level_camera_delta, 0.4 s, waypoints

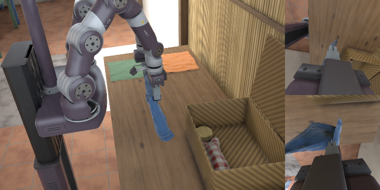R 7 702 1066, 0 100 1, 24 1 -97, 3. L -37 704 1283, 0 100 0, 98 0 19, 2. Base. Camera 1011, -4 54 84, 100 8 0

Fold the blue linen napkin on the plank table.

R503502499499500500503 L503502503500500500498 B465507504
